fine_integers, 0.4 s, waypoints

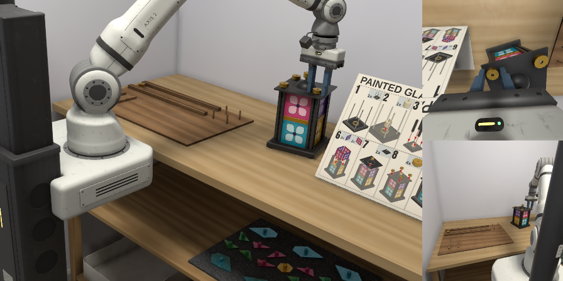R 583 -310 202, 0 0 -100, -2 100 0, 33. Base. Camera -669 -1005 626, 70 60 -39, 67 -74 6
58342,-30960,20208,-371,31412,-3,3301,0,0,0

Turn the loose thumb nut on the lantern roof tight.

58376,-30964,20232,-14757,27734,-8,3300,-1,3,-2
